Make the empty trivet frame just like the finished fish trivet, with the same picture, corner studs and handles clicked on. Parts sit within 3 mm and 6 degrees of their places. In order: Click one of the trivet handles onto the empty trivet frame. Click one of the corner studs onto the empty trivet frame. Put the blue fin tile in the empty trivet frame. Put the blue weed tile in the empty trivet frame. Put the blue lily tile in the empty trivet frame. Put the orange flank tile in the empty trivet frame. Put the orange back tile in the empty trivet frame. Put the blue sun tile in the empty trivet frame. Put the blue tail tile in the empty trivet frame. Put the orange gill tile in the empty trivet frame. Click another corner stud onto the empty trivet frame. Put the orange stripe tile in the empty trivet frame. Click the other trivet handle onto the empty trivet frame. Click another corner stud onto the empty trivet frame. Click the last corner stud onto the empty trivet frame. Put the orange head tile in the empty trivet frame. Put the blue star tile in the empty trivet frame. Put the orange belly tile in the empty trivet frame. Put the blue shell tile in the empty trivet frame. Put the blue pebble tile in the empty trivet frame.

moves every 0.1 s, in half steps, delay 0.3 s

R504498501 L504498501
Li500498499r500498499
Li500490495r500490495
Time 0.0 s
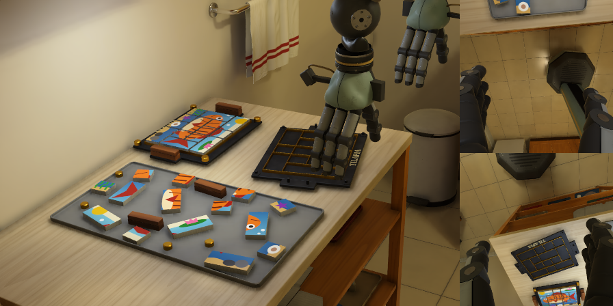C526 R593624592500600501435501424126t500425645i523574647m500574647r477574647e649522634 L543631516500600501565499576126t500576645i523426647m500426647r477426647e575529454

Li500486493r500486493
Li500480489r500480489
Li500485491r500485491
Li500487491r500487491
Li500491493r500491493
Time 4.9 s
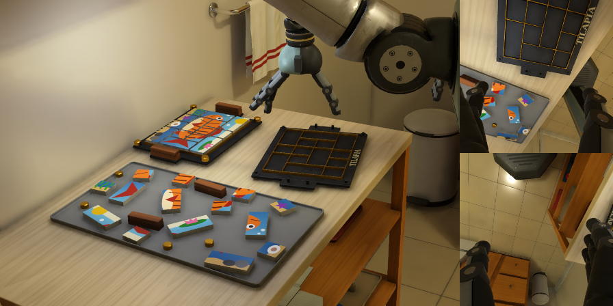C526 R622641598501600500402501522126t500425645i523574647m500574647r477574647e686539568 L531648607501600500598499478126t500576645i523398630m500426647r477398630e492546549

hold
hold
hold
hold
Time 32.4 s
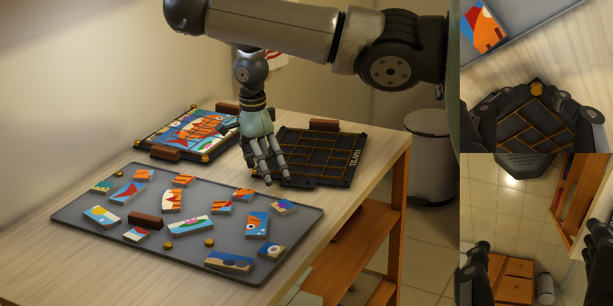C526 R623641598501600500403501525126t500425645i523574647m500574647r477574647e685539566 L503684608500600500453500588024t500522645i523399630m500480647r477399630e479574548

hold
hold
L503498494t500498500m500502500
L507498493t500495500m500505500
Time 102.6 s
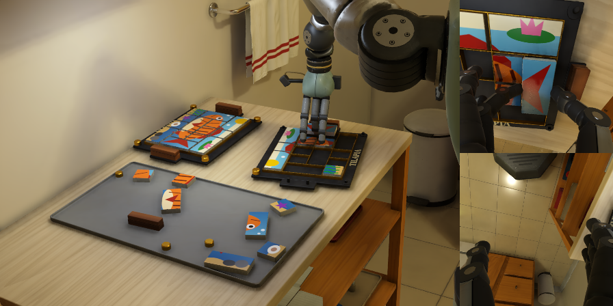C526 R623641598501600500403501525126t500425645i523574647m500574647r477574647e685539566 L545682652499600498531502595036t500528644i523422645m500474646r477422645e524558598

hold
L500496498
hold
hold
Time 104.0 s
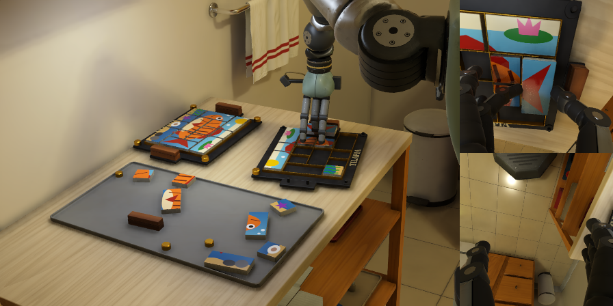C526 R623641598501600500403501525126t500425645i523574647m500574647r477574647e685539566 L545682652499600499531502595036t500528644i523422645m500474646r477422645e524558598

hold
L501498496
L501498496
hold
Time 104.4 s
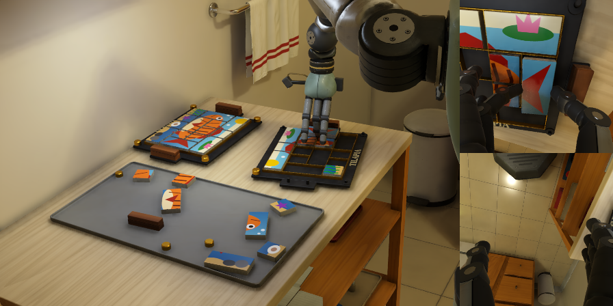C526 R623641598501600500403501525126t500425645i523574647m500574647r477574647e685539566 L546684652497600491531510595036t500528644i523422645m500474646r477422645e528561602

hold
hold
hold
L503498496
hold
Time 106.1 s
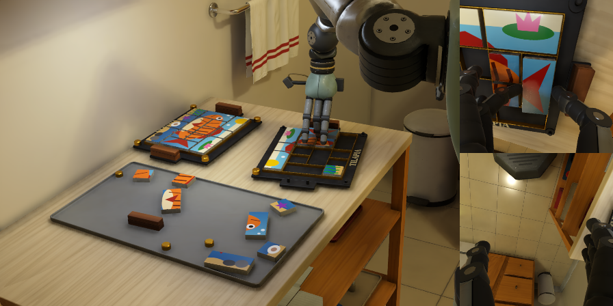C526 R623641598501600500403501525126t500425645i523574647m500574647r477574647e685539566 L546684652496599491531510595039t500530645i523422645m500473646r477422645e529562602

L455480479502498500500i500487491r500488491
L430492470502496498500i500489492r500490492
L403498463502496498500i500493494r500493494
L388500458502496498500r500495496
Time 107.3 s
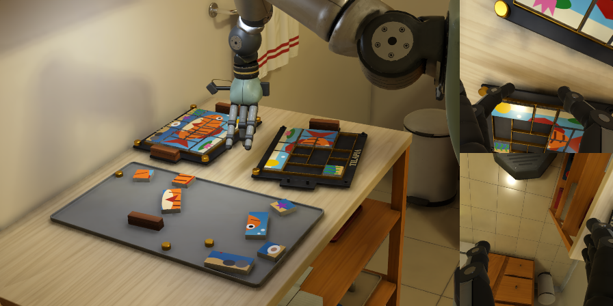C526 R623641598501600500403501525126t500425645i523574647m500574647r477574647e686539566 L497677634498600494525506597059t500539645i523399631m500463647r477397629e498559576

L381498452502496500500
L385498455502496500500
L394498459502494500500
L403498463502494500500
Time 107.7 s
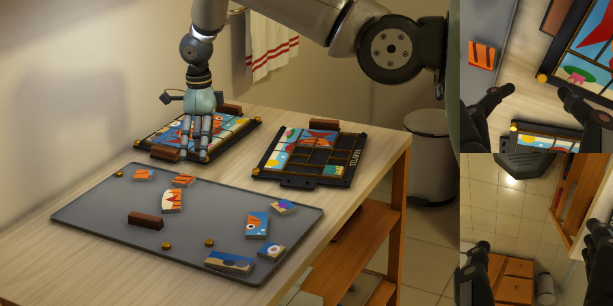C526 R623641598501600500403501525126t500425645i523574647m500574647r477574647e686539566 L466677623500600496521504598059t500539645i523397629m500463647r477397629e489562564

L423504468502496500500
L447510477502498502500
L467512483502498502500
L484510489
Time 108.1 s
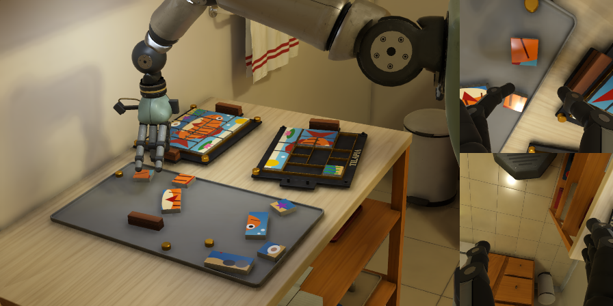C526 R623641598501600500403501525126t500425645i523574647m500574647r477574647e686539566 L443678615501600497517503598059t500539645i523397629m500463647r477397629e486567563

hold
L501498496
hold
hold
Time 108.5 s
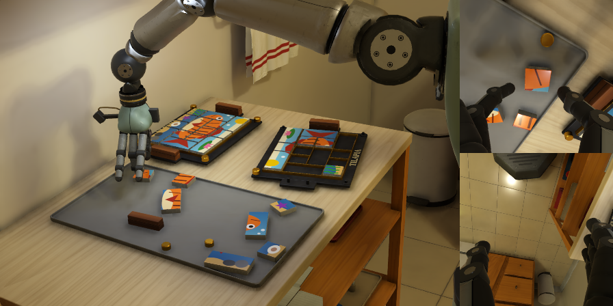C526 R623641598501600500403501525126t500425645i523574647m500574647r477574647e686539566 L436681612500600498516502599059t500539645i523397629m500463647r477397629e485570563

L502514498t500497500m500504500
L502530500t500493500m500507500
L502530498t500490500m500510500
L502518498t500488500m500511500
L502508498t500498500m500503500
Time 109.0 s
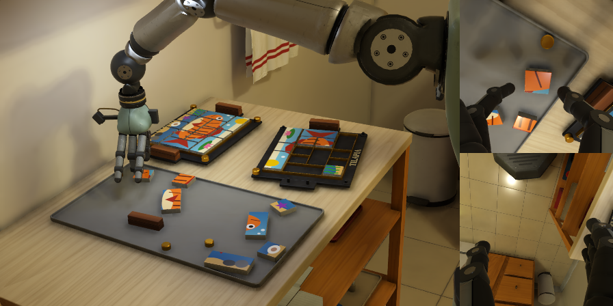C526 R623641598501600500403501525126t500425645i523574647m500574647r477574647e686539566 L436683613500600498516502599056t500538645i523397629m500464647r477397629e485573564

Lt500495499i500504503m500509498r500502502
L503500494t500493498i500506505m500513496r500506505
L503500496t500492498i500506505m500513496r500508506
Lt500491498i500506505m500512497r500507506
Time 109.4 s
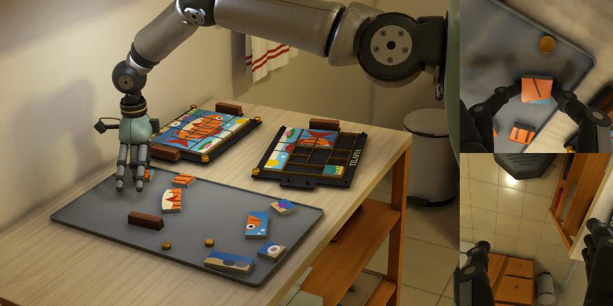C526 R623641598501600500403501525126t500425645i523574647m500574647r477574647e686539566 L436687613500600498516502599039t500529645i523397629m500472647r477397629e485575565

Li500506505r500506505
Li500507505m500512497r500507505
Li500507504
L503496494i500507504
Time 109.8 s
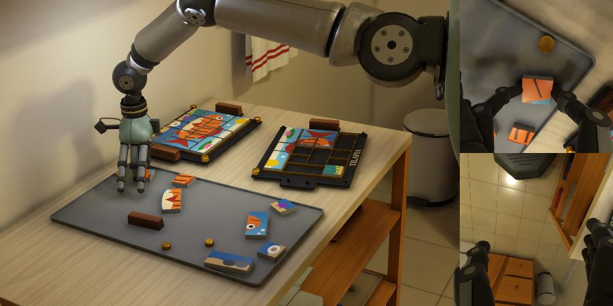C526 R623641598501600500403501525126t500425645i523574647m500574647r477574647e686539566 L436687613500600498516502599036t500528644i523405635m500474646r477405636e485575565

L503484494i500507504r500504502
L503468494500498500500i500507504r500504502
L511454496502492500500i500507504r500504502
L521452496500484500500r500505502
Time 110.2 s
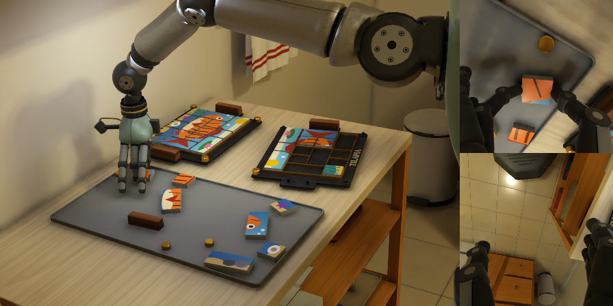C526 R623641598501600500403501525126t500425645i523574647m500574647r477574647e686539566 L436687613500600498516502599036t500528644i523413640m500474646r477412640e485574564

L539468499500468500500
L557486501500450500500r500505502e489498473
L575494503498434500500
L587496505498424500500
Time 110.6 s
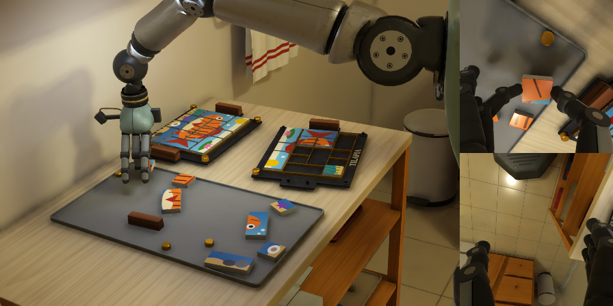C526 R623641598501600500403501525126t500425645i523574647m500574647r477574647e686539566 L439679613500600499507501600036t500528644i523420645m500474646r477418643e485568560

L595496504498420500500
L593496504498420500500
L595496504498418500500
L593498504500418500500
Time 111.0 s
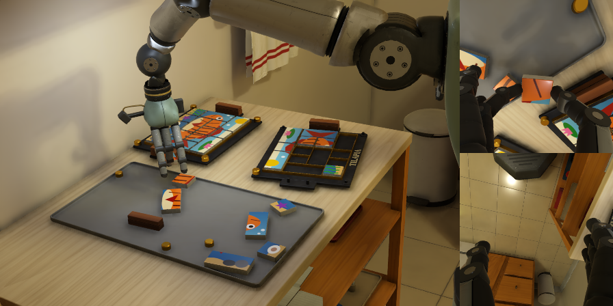C526 R623641598501600500403501525126t500425645i523574647m500574647r477574647e686539566 L456678615501600499457501590036t500528644i523421645m500474646r477421644e482568553

L591498506500420500500
L593498506498418500500
L595496506498418500500
L593496506500418500500
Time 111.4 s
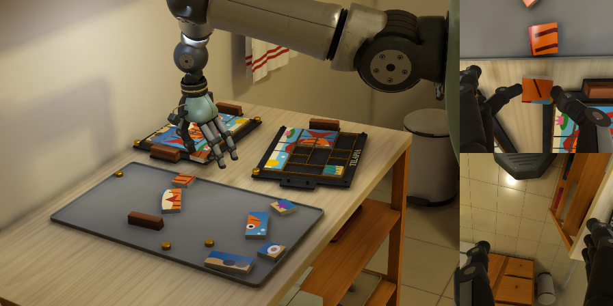C526 R623641598501600500403501525126t500425645i523574647m500574647r477574647e686539566 L476678616501600500412501548036t500528644i523421645m500474646r477421644e480571550

L593498506500418500500
L587498505500424500500
L556496503500448500500
L524496501500476500500
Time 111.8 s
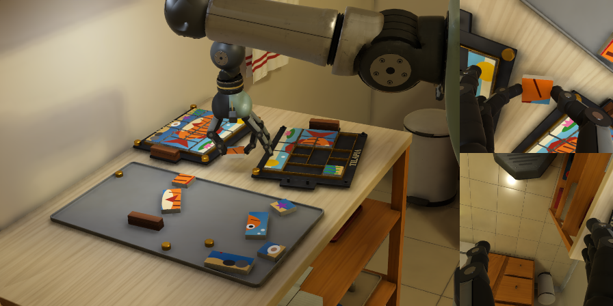C526 R623641598501600500403501525126t500425645i523574647m500574647r477574647e686539566 L497678619501600501401501489036t500528644i523421645m500474646r477421644e479580552

L513498498500488500500
L511498496500492498500
L511498498500492498500
L511498498500492500500
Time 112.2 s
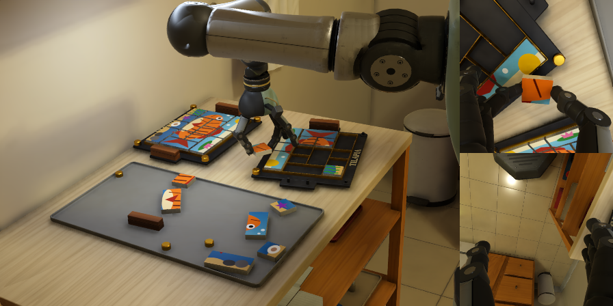C526 R623641598501600500403501525126t500425645i523574647m500574647r477574647e685539566 L507678620501600501409501458036t500528644i523421645m500474646r477421644e479586554

L511498498500492500500
L511496498500492500500
L511496498500492500500
L511498498500492500500
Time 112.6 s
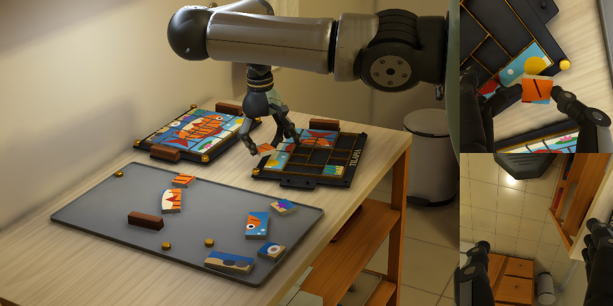C526 R623641598501600500403501525126t500425645i523574647m500574647r477574647e685539566 L509678620502600501412502452036t500528644i523421645m500474646r477421644e479588555

L511498498500492502500
L511498498502492500500
L509498498502490500500
L509498496500490500500
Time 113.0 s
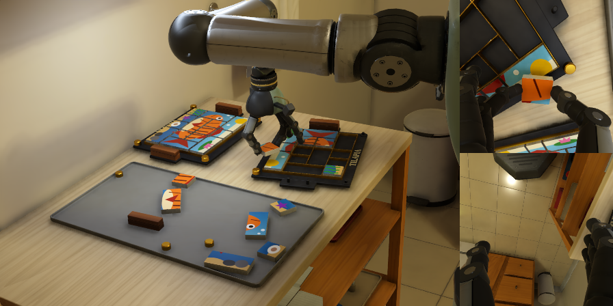C526 R623641598501600500403501525126t500425645i523574647m500574647r477574647e685539566 L511678620502600501415502447036t500528644i523421645m500474646r477421644e479590556

L513498496500492500500
L511498498500492500500
L511498498500492500500
Re496502499 L513498498500492500500e502502509
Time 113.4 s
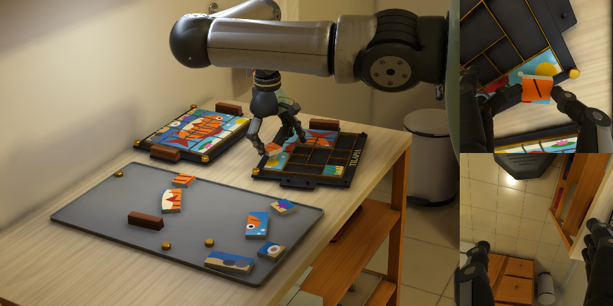C526 R623641598501600500403501525126t500425645i523574647m500574647r477574647e685539566 L513678620502600501419502441036t500528644i523421645m500474646r477421644e479592556

L513496498500490500500e502502511
L520496502500480500500e505504515
Re496500501 L530496502500468502500e508498522
L536496503500464502500e507500526
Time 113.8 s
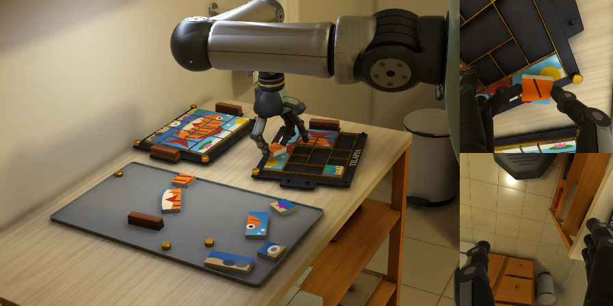C526 R623641598501600500403501525126t500425645i523574647m500574647r477574647e685539566 L515678620502600501423502436036t500528644i523421645m500474646r477421644e480593557

L540496502500456502500e509498528
L544496503500450502500e510496531
L544504503500448500500e514500531
L536514501500456500500e511504527
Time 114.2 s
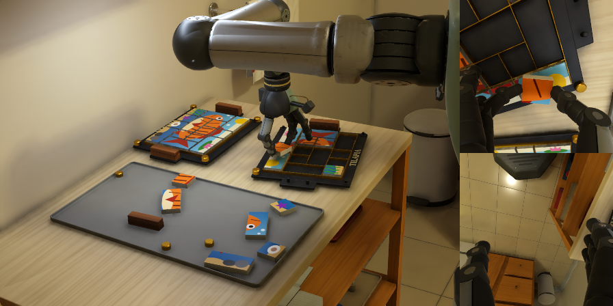C526 R623641598501600500403501525126t500425645i523574647m500574647r477574647e685539566 L519679620502600501432502427036t500528644i523421645m500474646r477421644e481594559

L527516499500470500500e508502520
L516512499500482500500
hold
hold
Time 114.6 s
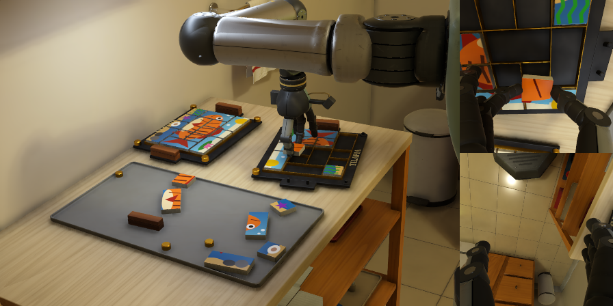C526 R623641598501600500403501525126t500425645i523574647m500574647r477574647e685539566 L529681621500600501464502407036t500528644i523421645m500474646r477421644e484594566

hold
L501504494502500498500
L502508492504500499500
L499508494
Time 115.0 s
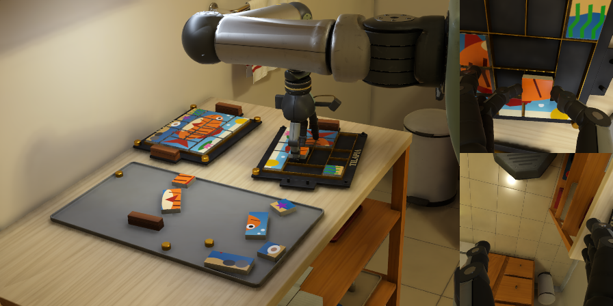C526 R623641598501600500403501525126t500425645i523574647m500574647r477574647e685539566 L530682622500600501469501405036t500528644i523421645m500474646r477421644e484594567

L499504496502500500500
L501502496
hold
hold
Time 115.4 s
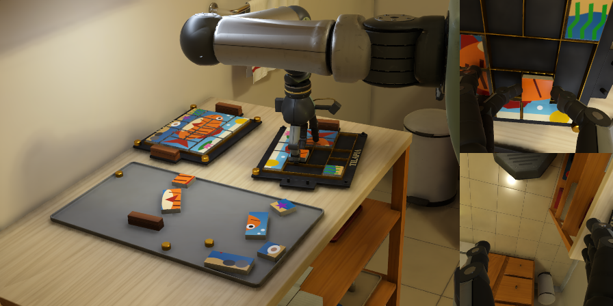C526 R623641598501600500403501525126t500425645i523574647m500574647r477574647e685539566 L530684621501600503469503405036t500528644i523421645m500474646r477421644e483594565

hold
L500498498t500496499m500506499
L500500498t500499500m500501500
Lt500501500m500499500
Lt500501500
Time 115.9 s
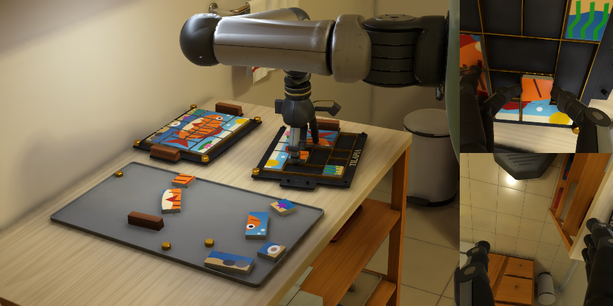C526 R623641598501600500403501525126t500425645i523574647m500574647r477574647e685539566 L530684621501600503469504405036t500528644i523421645m500474646r477421644e483594565

Lt500501500
L503496496t500502500m500499500
L503486496t500505500m500496500
L500476498
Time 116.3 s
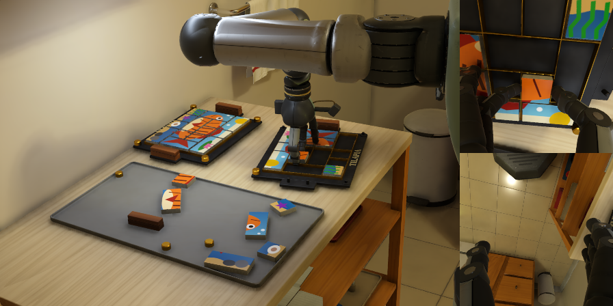C526 R623641598501600500403501525126t500425645i523574647m500574647r477574647e685539566 L529684621501600504469504405040t500530645i523421645m500472647r477421644e483594565

L500468498t500503500i500491495m500496500r500490495
L502468498i500486492r500484491
L501480496t500501500i500486492r500484490
Li500488492r500487491
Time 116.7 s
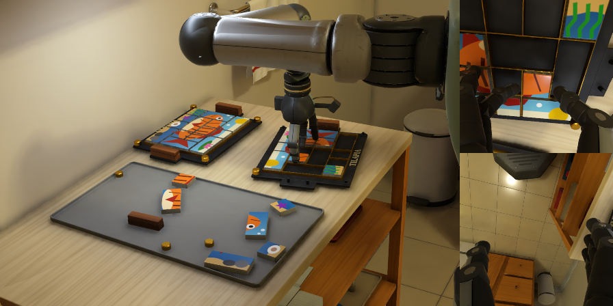C526 R623641598501600500403501525126t500425645i523574647m500574647r477574647e685539566 L529680621501600504469504405047t500533645i523419644m500469647r477419644e483593564

Li500493494r500491493
Lr500494495
L500498498t500499500i500494494m500502500r500496497
L488494498t500495500m500505500
